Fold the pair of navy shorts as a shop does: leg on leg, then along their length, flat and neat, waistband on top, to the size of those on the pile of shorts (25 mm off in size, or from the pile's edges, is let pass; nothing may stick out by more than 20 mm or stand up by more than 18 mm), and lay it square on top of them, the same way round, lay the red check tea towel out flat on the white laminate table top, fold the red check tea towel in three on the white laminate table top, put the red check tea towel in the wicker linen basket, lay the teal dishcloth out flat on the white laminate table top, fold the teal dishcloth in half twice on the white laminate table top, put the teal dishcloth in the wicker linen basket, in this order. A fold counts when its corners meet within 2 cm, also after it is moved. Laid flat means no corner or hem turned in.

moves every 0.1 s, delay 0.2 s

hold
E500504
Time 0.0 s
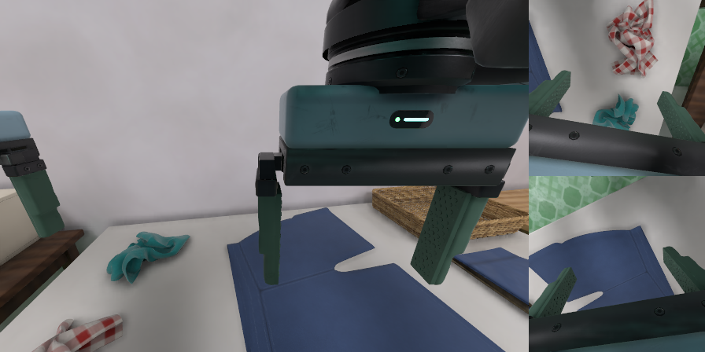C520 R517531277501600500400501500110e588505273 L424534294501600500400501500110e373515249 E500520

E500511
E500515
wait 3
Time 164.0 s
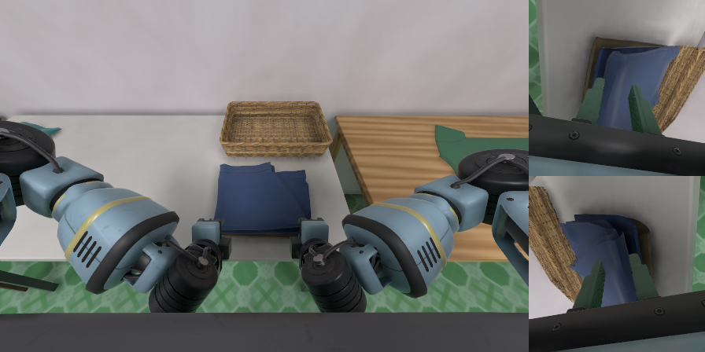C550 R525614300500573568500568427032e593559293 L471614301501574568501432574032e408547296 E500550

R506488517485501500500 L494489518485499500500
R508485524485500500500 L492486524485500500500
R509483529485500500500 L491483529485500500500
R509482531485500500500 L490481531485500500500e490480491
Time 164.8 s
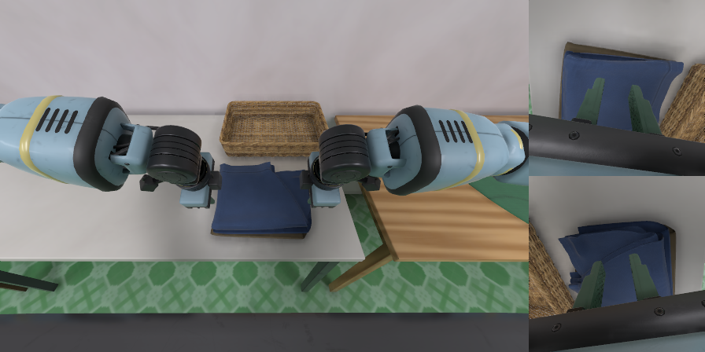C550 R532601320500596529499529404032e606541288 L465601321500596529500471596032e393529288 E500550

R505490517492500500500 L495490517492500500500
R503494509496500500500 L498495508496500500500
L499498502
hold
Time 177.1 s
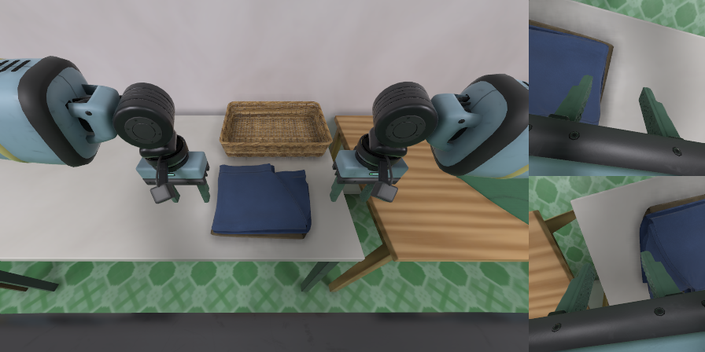C550 R549592308499600501400499501060e620538278 L458592309500600500400500501060e387523283 E500550

R530481498e517491479 L486481498
R524484498e513494483 L488485499499500500500e492492490
R517489499 L492489500
R509494500 L496494500
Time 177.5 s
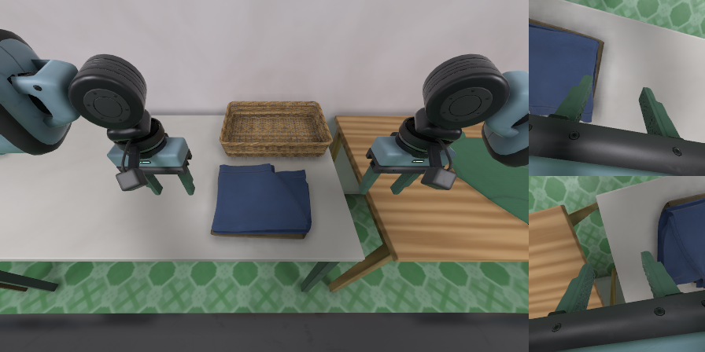C550 R564582307499600501400499501060e628535268 L451582308500600501400500501060e382520277 E500550

hold
hold
hold
hold
hold
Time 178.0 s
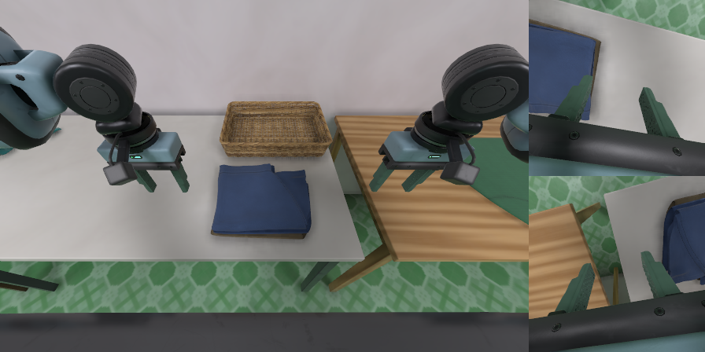C550 R567581307500600501400500501060e631534265 L450581308500600500400500501060e381519275 E500550

hold
B500502500
B500504500
R500500500 B500505500
L499500500 B500506500
B500508500
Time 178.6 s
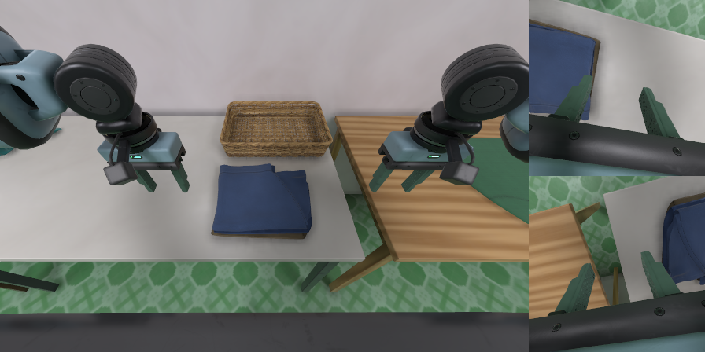C550 R567581307500600501400500501060e630534265 L450581308500600500400500501060e380519276 E500550

B500509500
B501511500
B501512500
B500513500
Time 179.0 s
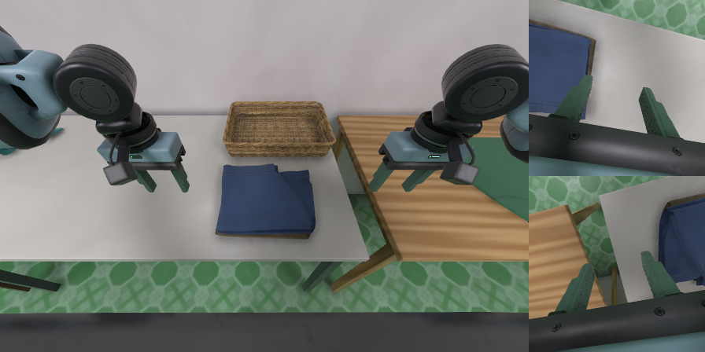C550 R567581307500600501400500501060e631534265 L450580308500600500400500501060e380519276 E500550

B500515500
B500516500
B501518500
B501519500
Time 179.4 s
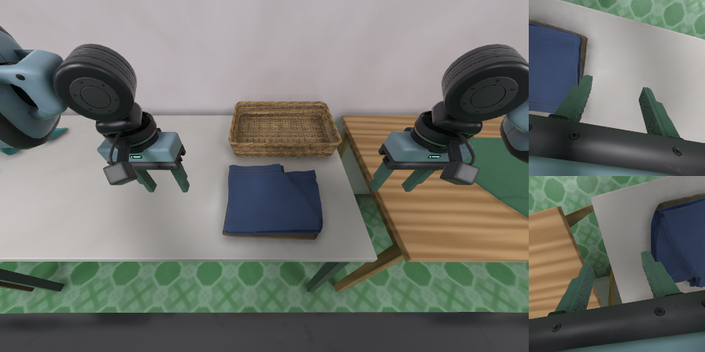C550 R567581307500600501400500501060e630534265 L450580308500600500400500501060e380519276 E500550

B501520500
B500521500
B500522500
B500524500
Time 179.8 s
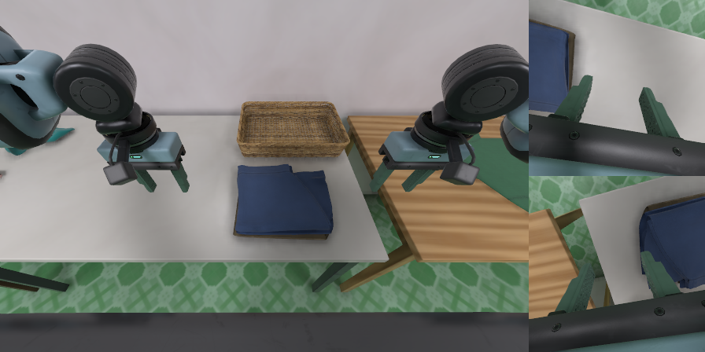C550 R567581307500600501400500501060e631534265 L450581308500600500400500501060e381519275 E500550

B501525500
B501526500
B501527501
B501528501
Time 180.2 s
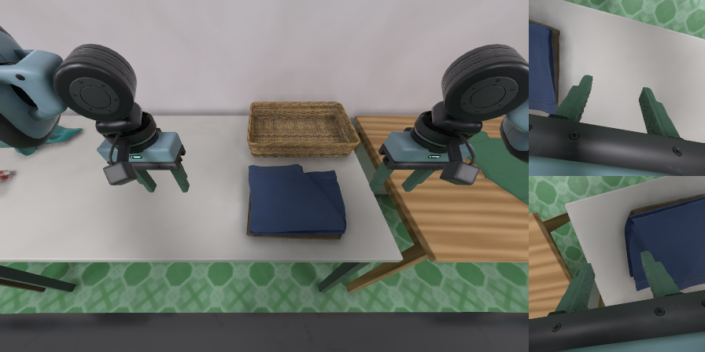C550 R567581307500600501400500501060e631534265 L450580308500600500400500501060e381519276 E500550

B501529500
B501530500
B501531500
B500533500
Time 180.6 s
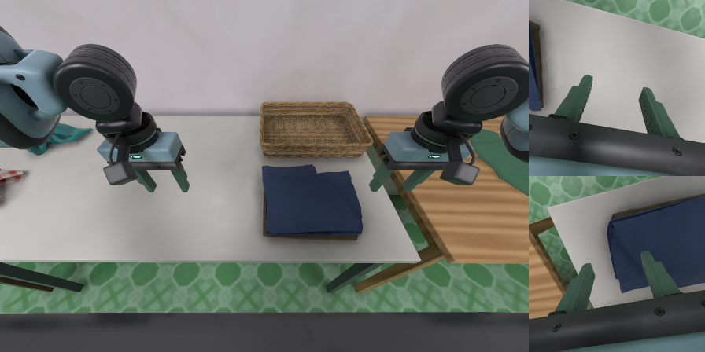C550 R567581307500600501400500501060e631534265 L450580308500600500400500501060e381519276 E500550

B500534500
B501534500
B501534500
B501535500
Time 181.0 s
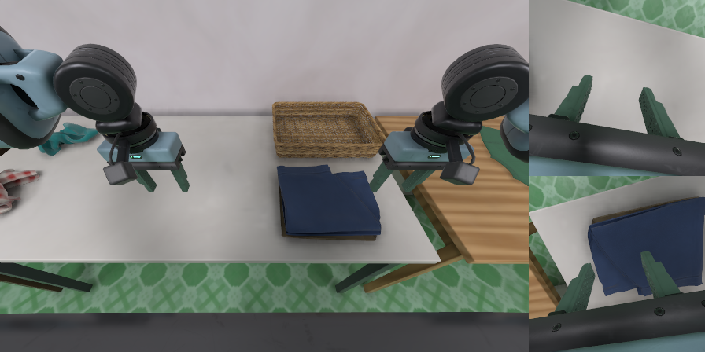C550 R567581307500600501400500501060e631534265 L450580308500600500400500501060e381519276 E500550

B501536500
B501537500
B501538500
B501538500
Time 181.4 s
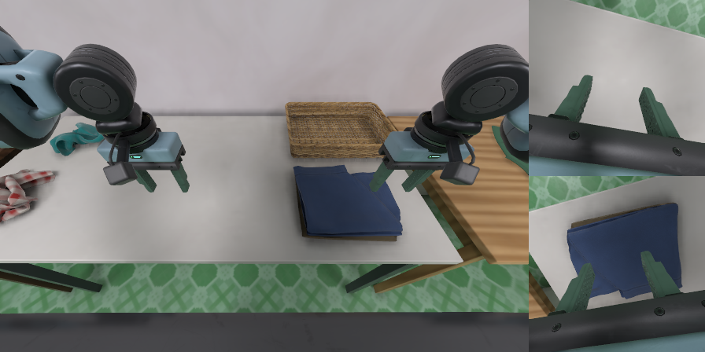C550 R567581307500600501400500501060e630534265 L450580308500600500400500501060e380519275 E500550

B501538500
B501539500
B501540500
B501540501
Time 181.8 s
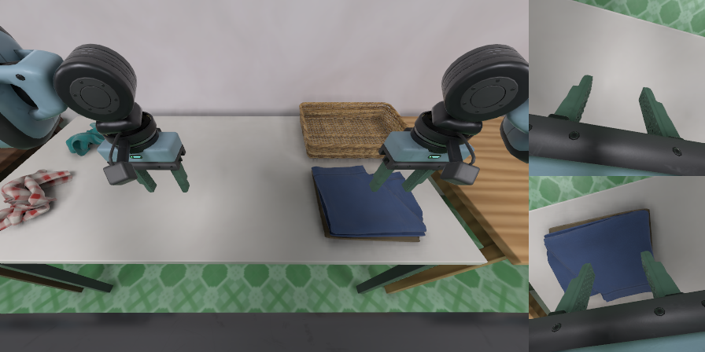C550 R567581307500600501400500501060e629534265 L450581308500600500400500501060e379519276 E500550

B501540501
B501541500
B501541500
B501541500
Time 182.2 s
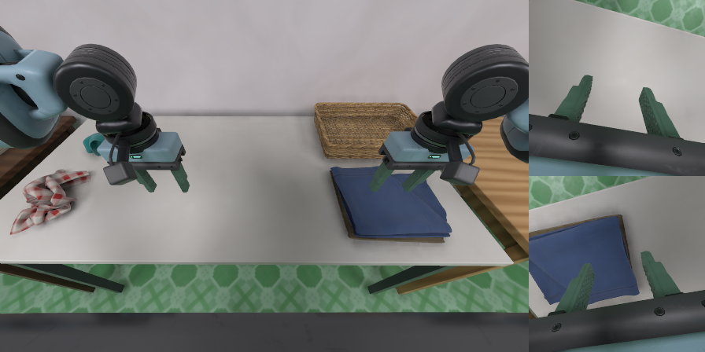C550 R567581307500600501400500501060e631534265 L450581308500600500400500501060e381519276 E500550

B501542500
B501542500
B501541500
B501541500
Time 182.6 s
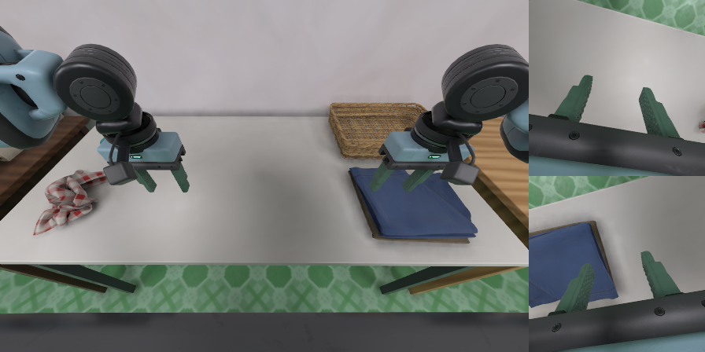C550 R567581307500600501400500501060e631534265 L450580308500600500400500501060e381519276 E500550

B502542500
B502542500
B501541500
B501541500
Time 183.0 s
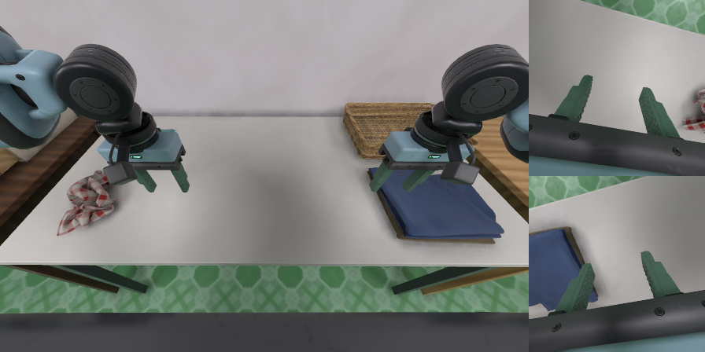C550 R567581307500600501400500501060e628534265 L450580308500600500400500501060e378519276 E500550

B501541500
B501540500
B501540501
B501540501
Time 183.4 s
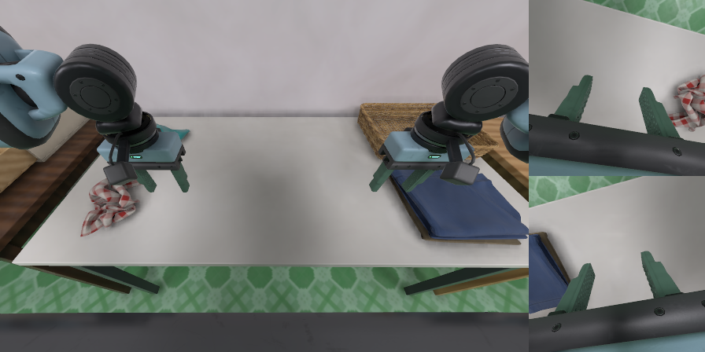C550 R567581307500600501400500501060e631534265 L450580308500600500400500501060e381519276 E500550

R500500500 B501539500
B501538500
B501538500
B501538500
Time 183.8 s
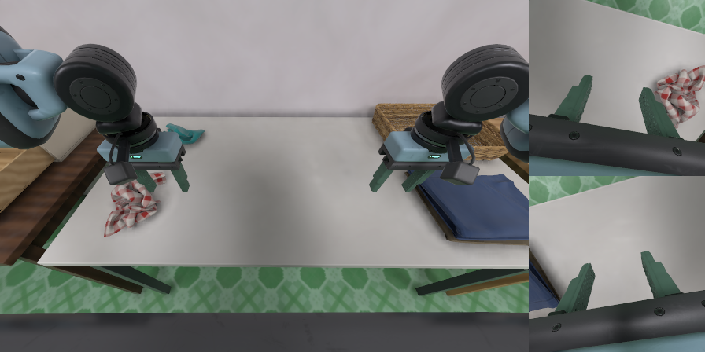C550 R567581307500600501400500501060e629534265 L450581308500600500400500501060e379519276 E500550

B501537500
B501536500
B501536500
B501535500
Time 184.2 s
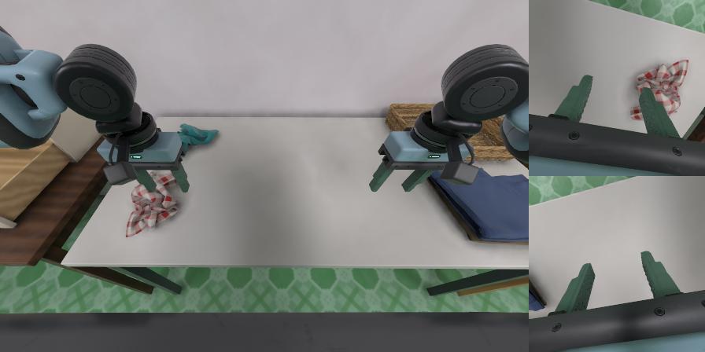C550 R567581307500600501400500501060e631534265 L450581308500600500400500501060e381519276 E500550

B501534500
B501533500
B500532500
B500531500
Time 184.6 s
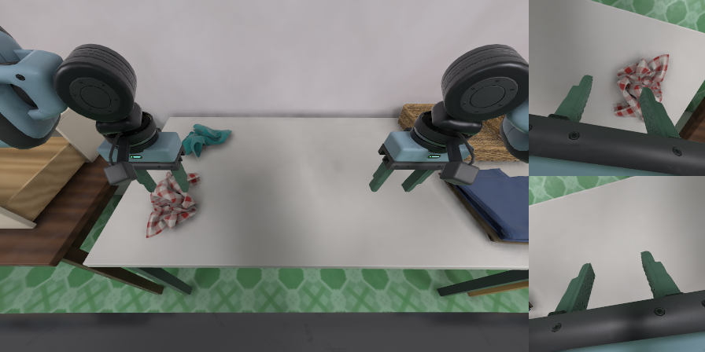C550 R567581307500600501400500501060e631534265 L450581308500600500400500501060e381519276 E500550

B501531500
B501530500
B501528500
B501527500
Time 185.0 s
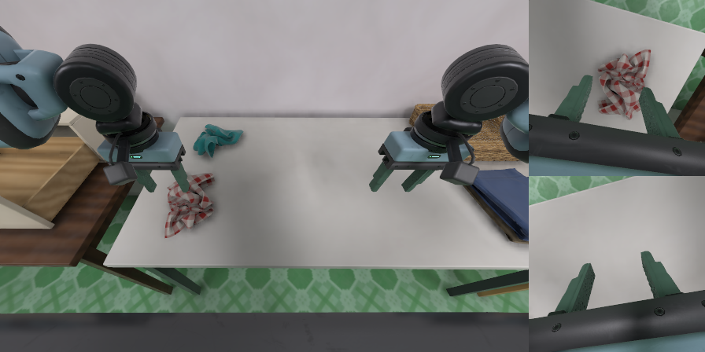C550 R567581307500600501400500501060e629534265 L450580308500600500400500501060e379519276 E500550

B501526500
B500525500
B500524501
B501523501
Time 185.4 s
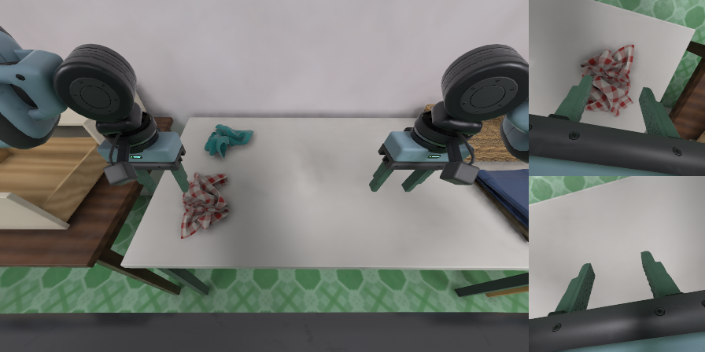C550 R567581307500600501400500501060e631534265 L450580308500600500400500501060e381519276 E500550

B501522500
B501520499
B500519500
B500518500
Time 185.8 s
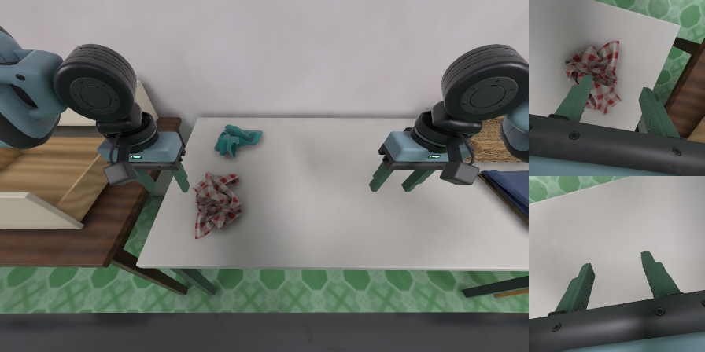C550 R567581307500600501400500501060e631534265 L450581308500600500400500501060e381519276 E500550

B500516500
B501515500
B501514500
B500512500
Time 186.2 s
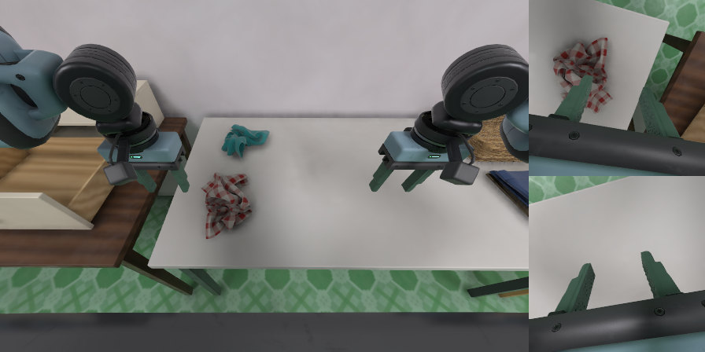C550 R567581307500600501400500501060e631534265 L450581308500600500400500501060e381519276 E500550

B500511500
B500509500
B500508500
B500507500
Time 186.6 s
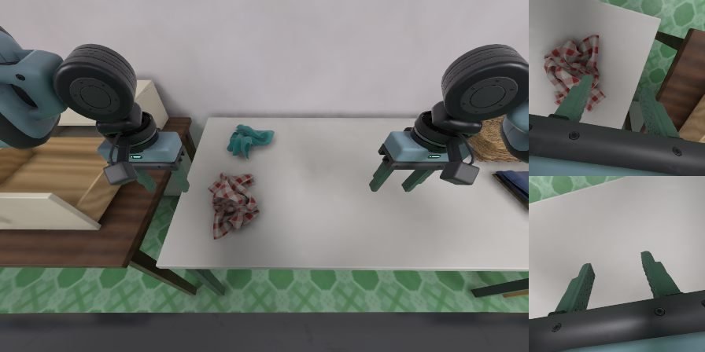C550 R567581307500600501400500501060e631534265 L450581308500600500400500501060e381519276 E500550

B500505500
B500504500
hold
hold
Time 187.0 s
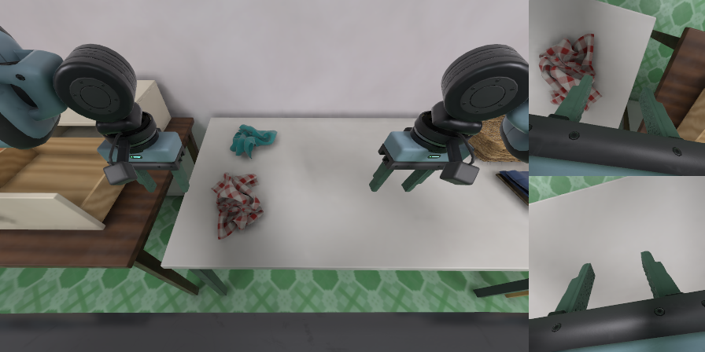C550 R567581307500600501400500501060e631534265 L450581308500600500400500501060e381519276 E500550

hold
R493504504501499500468 L501504505500497500472
R483509509503497501500 L502509510500494500500
R472515515504495501500 L503515516500491500500
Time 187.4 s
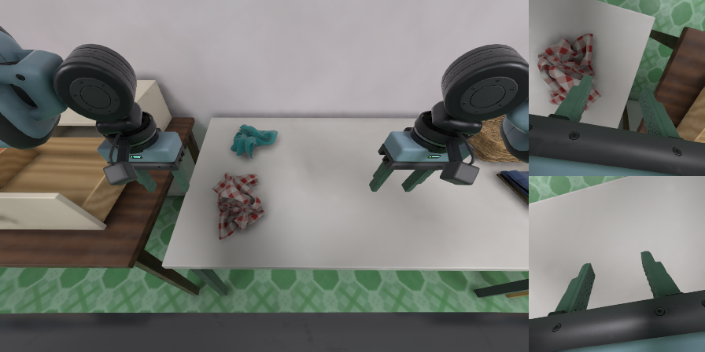C550 R567581307500600501400500501060e631534265 L450581308500600500400500501060e381519276 E500550

R466518519506494501500 L504518520500488500500
R462520520507494501500 L505519522500486500500
R462520520507494502500 L505519522501486500500
R462520520506494502500e475507523 L505519522501486500500
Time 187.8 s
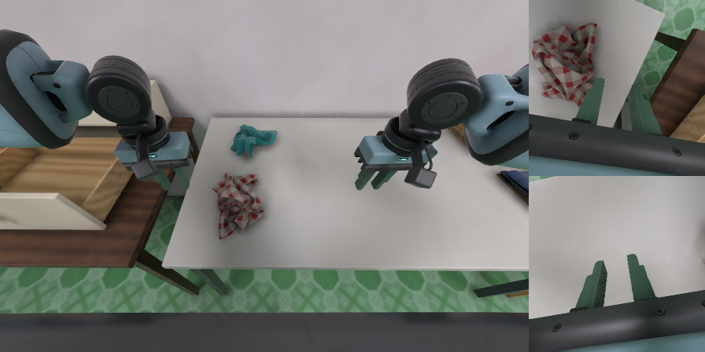C550 R558585312499600505400499496027e624537273 L451585313500600500400500490032e384521279 E500550

R462519520506494501500e474506522 L505520522500486500500
R462519520507493501500e472508521 L505519523500487500500
R462520520507493502500e471510519 L505519522501487500500
R462519520507494502500 L505519522501486500500
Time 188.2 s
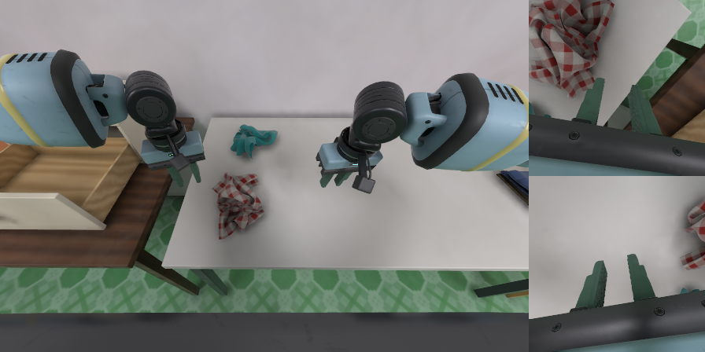C550 R542594321496599514401498486028e613540283 L453593323500600500405500469032e389525285 E500550

R463519520507494502500 L505519522501486500500
R463520520506493502500 L504520522501487500500e515508510
R462519520506493501500 L504519522501487500500
R462519520507494501500 L505519522500487500500
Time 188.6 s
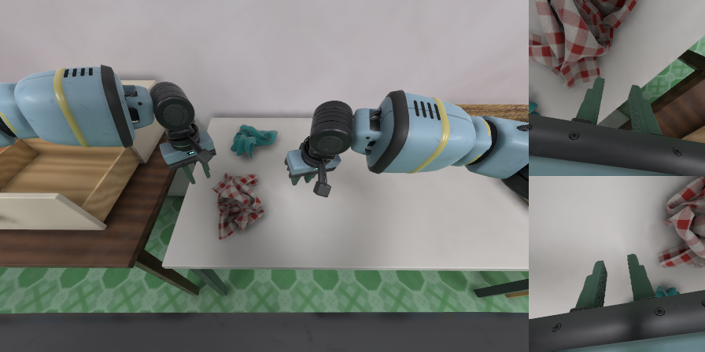C550 R524604331491597524403498475028e600545291 L456603333500600500415500448032e396530290 E500550

R462519520507494502500e468511509 L505519522500487500500
R463519519507494502500e468510508 L505519522501486499500
R464518519507494502500 L505518521501487500500
R470516515505495501500 L504515517500490500500
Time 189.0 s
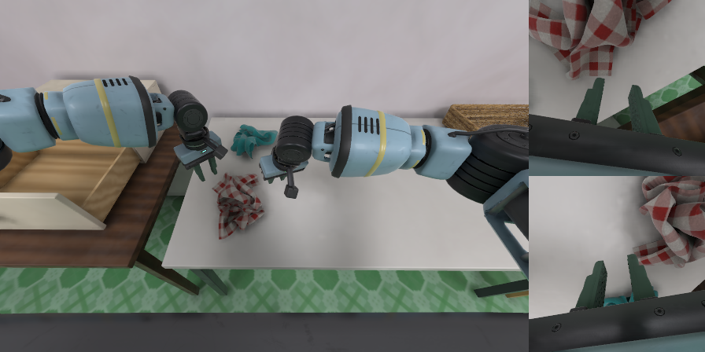C550 R509611338488594531406499467028e586550297 L457610342500600499425499434032e404534294 E500550

R479510511504496501500 L503510513501492500500
R489504506 L501505506
R497501502 L501502501
hold
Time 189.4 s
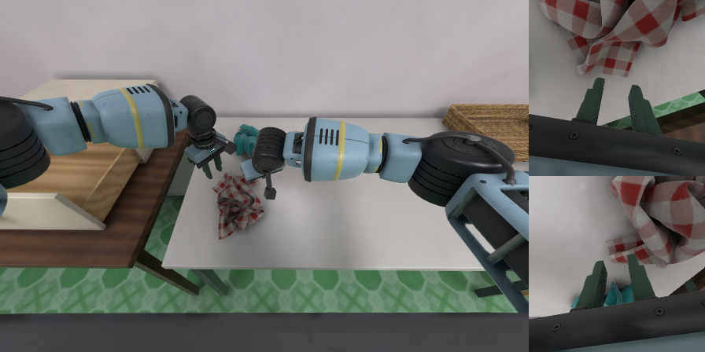C550 R494618346483591538409500459028e574555298 L459618350500600500439500421032e410539297 E500550

hold
R500504501 L500504500
R499509502 L500509500
R497515503 L500515500
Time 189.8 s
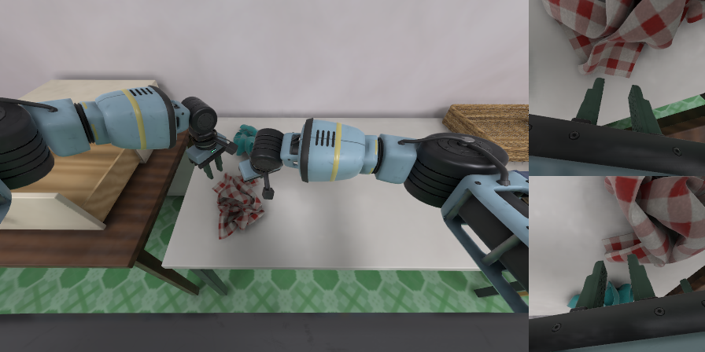C550 R493619347482591538409500458028e574555299 L460618351500600500439500420032e410540297 E500550

R497518505 L499519501
R497520505 L500522500e505510501
R496520505 L500521500e505509501
R496519506 L500520500e505510501
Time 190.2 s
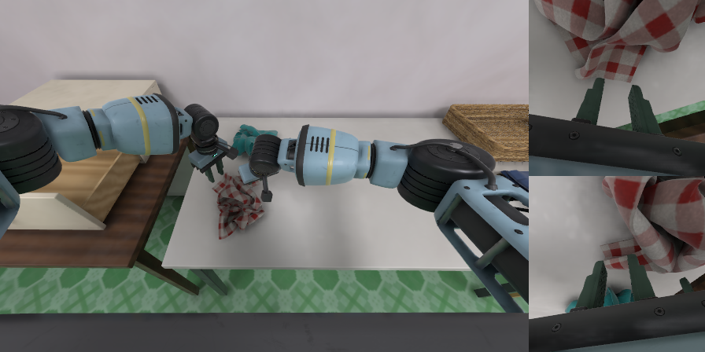C550 R492623348482591538409500458028e572559298 L459623351500600500439500421032e411543297 E500550

R497518507 L500519500
R496511508 L500514500
R496507507 L500510500
R497503504 L500505500
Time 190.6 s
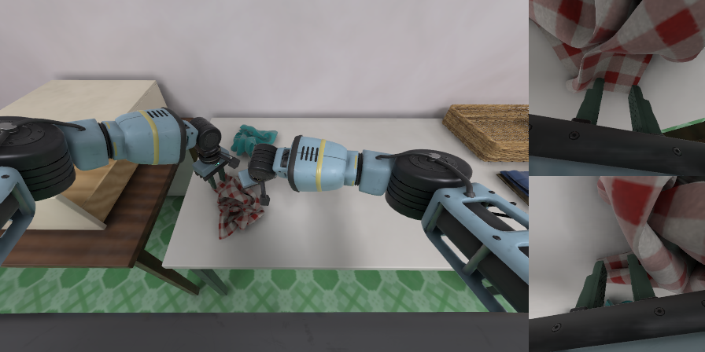C550 R491633351482591538409500458028e567563297 L459633351500600500439500420032e414548298 E500550

R499501501 L500502500
hold
hold
R500501501 L500502500
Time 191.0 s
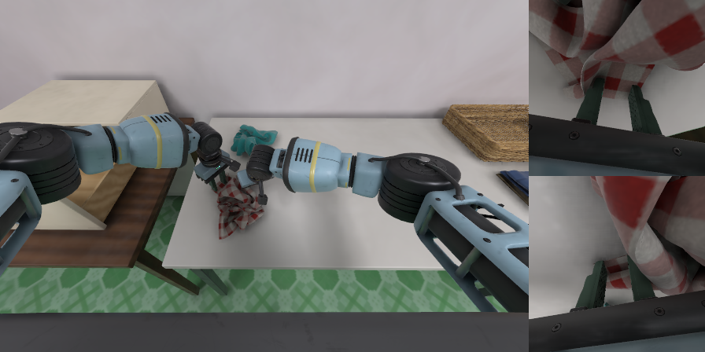C550 R490635353482591539409500458028e565565297 L459636351500600500439500420032e414549298 E500550

R500502501
L500503500
hold
hold
R500502500500500500497 L500503500500500500497
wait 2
R501502500500500499497 L499503500500500500497
hold
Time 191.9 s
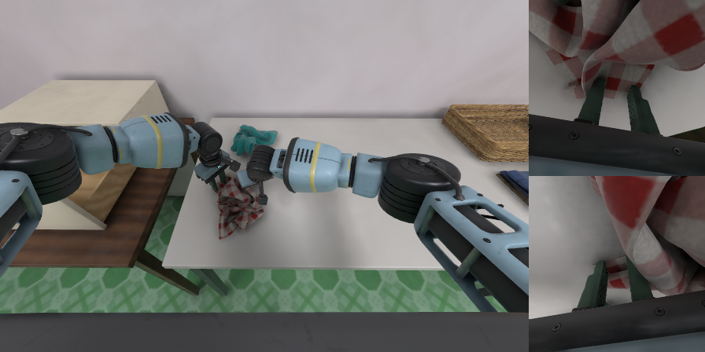C550 R490635353482590539409500458025e565565297 L460636351500600500439500420029e414550298 E500550

R500502501499500500497 L500503500500500500497
hold
R501502500500500499497 L500503500500500500497
hold
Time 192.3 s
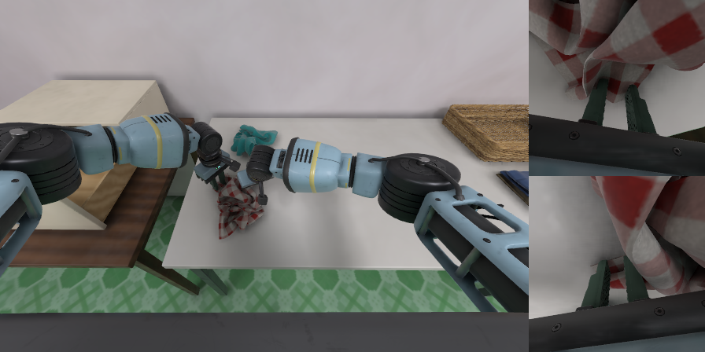C550 R490635353482590539409500458019e565565297 L460636351500600500439500420024e414550298 E500550

R501502500500500500497 L499503500500500500497
hold
R500502501500500499497 L500503500500500500497
hold
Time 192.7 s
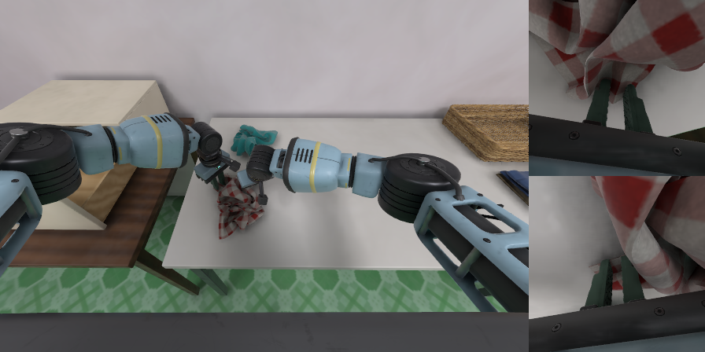C550 R490635353482590539409500458013e565565297 L460636351500600500439500420018e414550298 E500550

R500502500499500500497 L499503500500500500497
R501502500
R501502501500500500497 L500503500500500500497
hold
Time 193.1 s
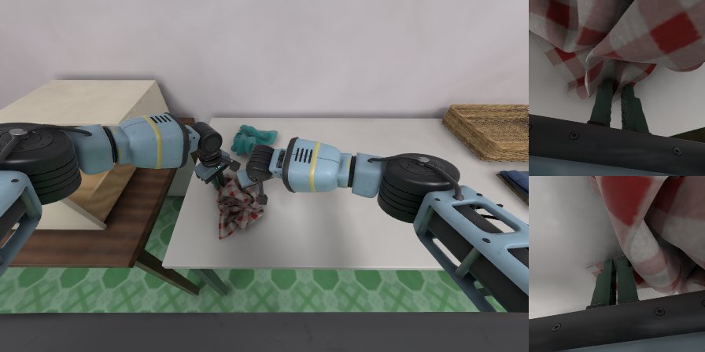C550 R490635353482591538409500458004e565565297 L460636351500600500439500420013e414550298 E500550

L500503500500500500497
hold
L499503500499500500497
hold
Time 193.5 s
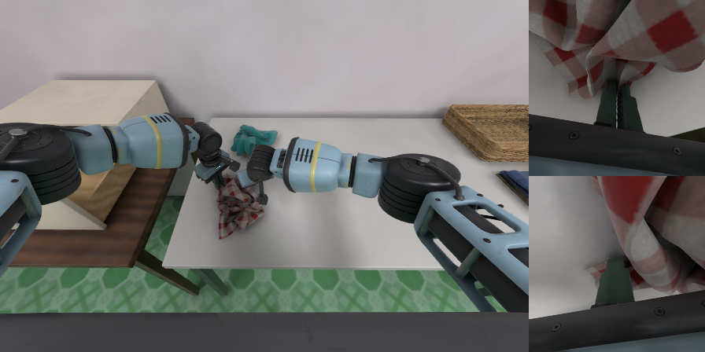C550 R490635353482590539409500458000e565565297 L460636351500600500439500420004e414550298 E500550

hold
hold
hold
R501496498 L500503500500500500507
R502491497e504491503
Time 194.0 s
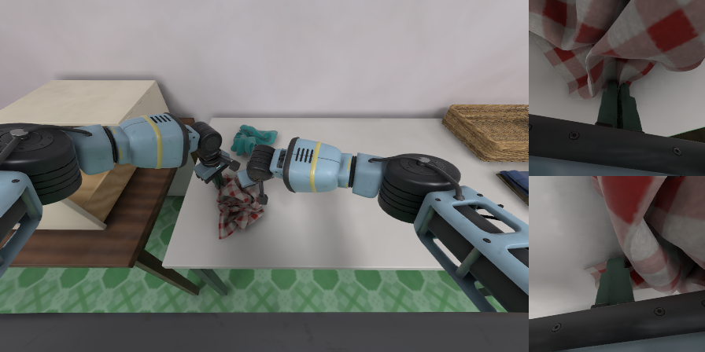C550 R490635353482590539409500458000e565565297 L459636351500600500439500420003e414550298 E500550

R501492498
hold
R500500500
hold
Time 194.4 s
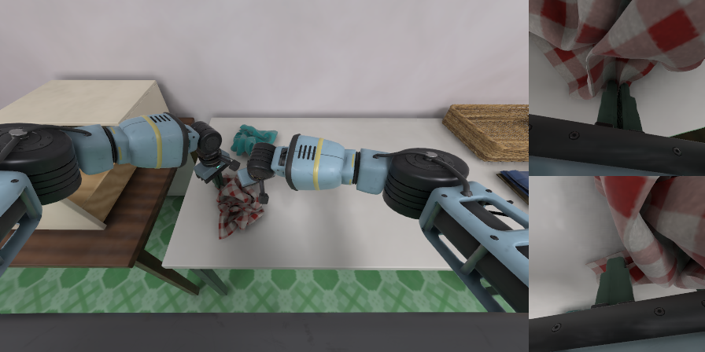C550 R490632352482590539409500458000e567562298 L460636351500600500440500420003e414550298 E500550

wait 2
R500500502498498499532
R500500503497495498500
R501500505495492497500
R501500506493490497500
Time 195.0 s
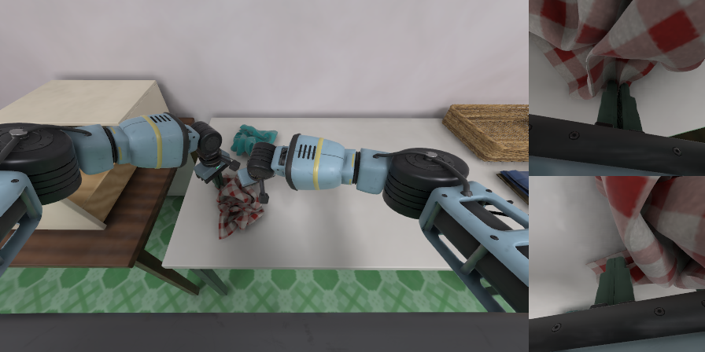C550 R490632352482591538410500457000e566562298 L460636351500600500440500420003e414550298 E500550

R501500507493492497500
R501499506494494498500
L500503499
L500503499502501502500
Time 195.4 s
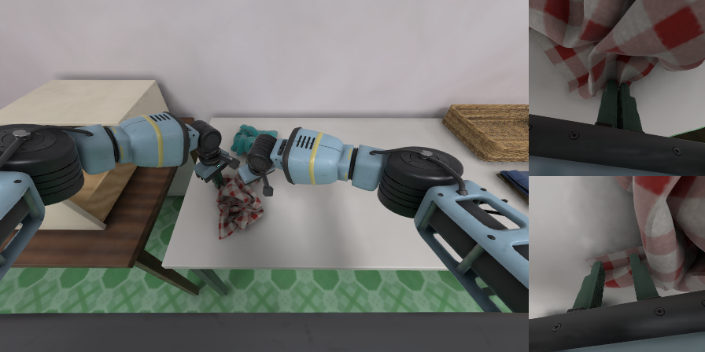C550 R491633354482594529417501445032e564562298 L459636351501600497441498419003e415550298 E500550

hold
hold
R499502502
R499505503499501499500
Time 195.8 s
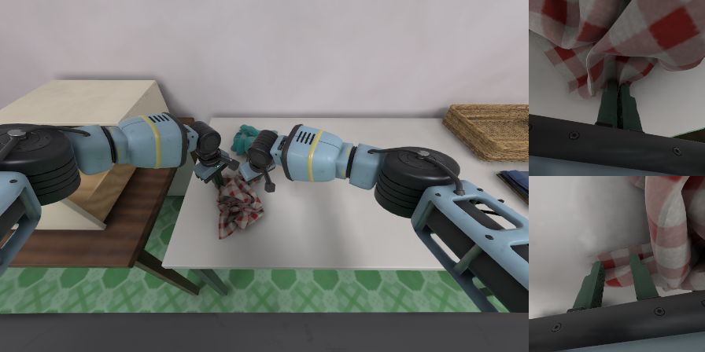C550 R491633355481595526418500442032e563562298 L459636351501600499440500420003e413550298 E500550

R498507503
R497507502
hold
hold
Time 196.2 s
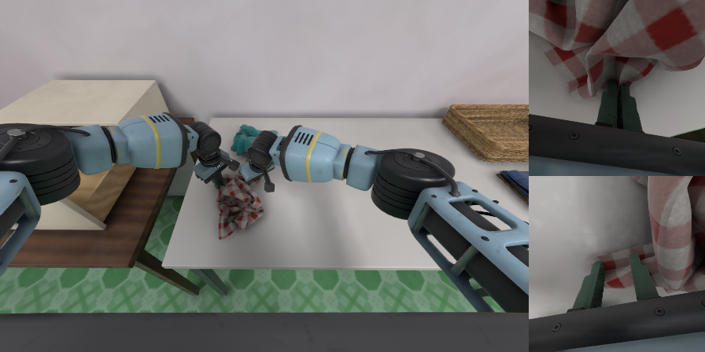C550 R491634356482595526418500443032e561563298 L459636351501600500440501420003e413550298 E500550

hold
R500502501499500499497
hold
R500501500500500500497
hold
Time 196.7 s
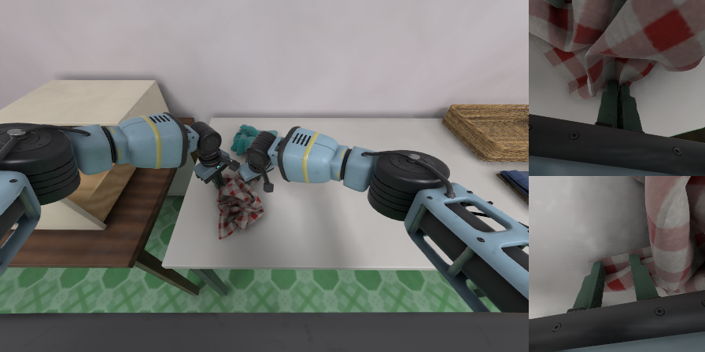C550 R490635356482595526418500443029e560563298 L459636351501600500440500420003e414550298 E500550

R500502500499501499497
hold
R500501500500500500497
R500501500500500500500
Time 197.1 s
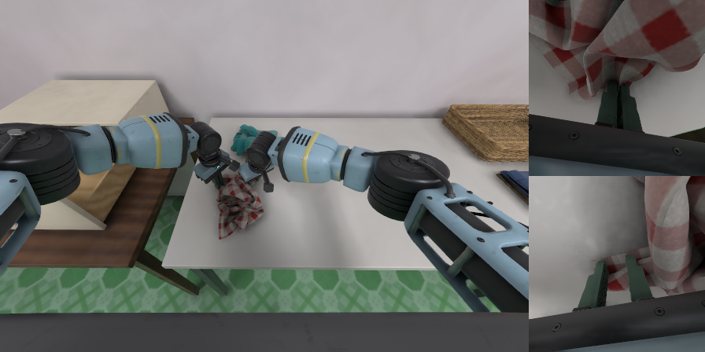C550 R490635356482595526418500443024e560563298 L459636351501600500440501420003e413550298 E500550

R500502500500500499497
hold
R500501500499501499497
hold
